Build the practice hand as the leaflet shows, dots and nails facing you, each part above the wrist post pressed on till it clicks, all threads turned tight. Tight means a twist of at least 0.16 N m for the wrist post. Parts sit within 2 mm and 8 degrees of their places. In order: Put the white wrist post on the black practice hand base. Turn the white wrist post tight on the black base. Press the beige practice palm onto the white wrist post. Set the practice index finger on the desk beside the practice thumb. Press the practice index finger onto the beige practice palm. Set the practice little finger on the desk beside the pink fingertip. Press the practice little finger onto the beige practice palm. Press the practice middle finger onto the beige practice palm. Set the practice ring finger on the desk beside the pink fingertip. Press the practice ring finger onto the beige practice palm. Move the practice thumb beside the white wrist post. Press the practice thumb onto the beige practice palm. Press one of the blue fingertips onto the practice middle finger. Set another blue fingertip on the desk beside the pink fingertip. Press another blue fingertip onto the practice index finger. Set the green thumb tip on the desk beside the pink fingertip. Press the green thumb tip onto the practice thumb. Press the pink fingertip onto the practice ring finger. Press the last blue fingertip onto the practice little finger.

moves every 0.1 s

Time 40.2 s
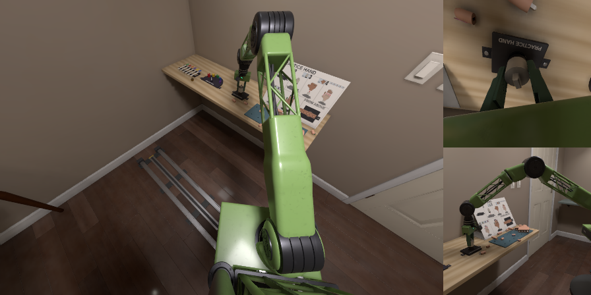C555 R539673504500600500407500536036e544550406

R500500500500540500500
R500500500500540500500
R500500500500541500500
R500500500500541500500
R500500500500540500500
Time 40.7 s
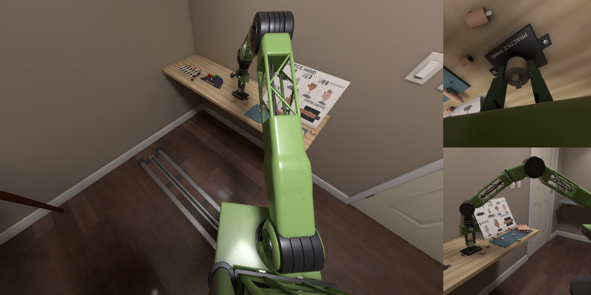C555 R539673504500600500458500591036e544550406

R500500500500540500500
R500500500500540500500
R500500500500540500500
R500500500500541500500
R500500500500541500500
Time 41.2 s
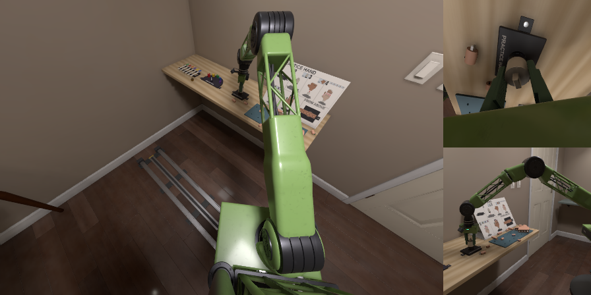C555 R539673504500600500532500595036e544550406

R500500500500540500500
R500500500500540500500
R500500500500541500500
R500500500500541500500
R500500500500540500500
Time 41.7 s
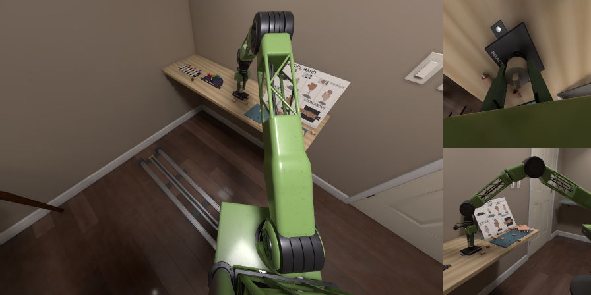C555 R539673504500600500585500552036e544550406

R500500500500540500500
R500500500500540500500
R500500500500540500500
R500500500500541500500
R500500500500541500500
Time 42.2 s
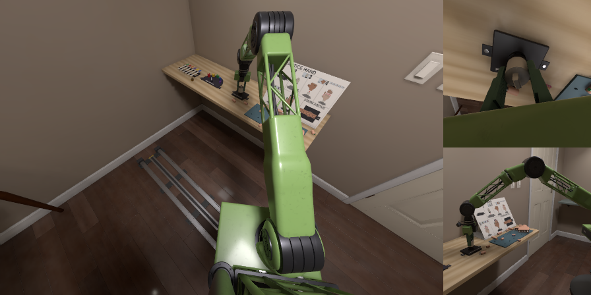C555 R539673504500600500596500471036e544550406

R500500500500540500500
R500500500500540500500
R500500500500540500500
R500500500500541500500
R500500500500541500500
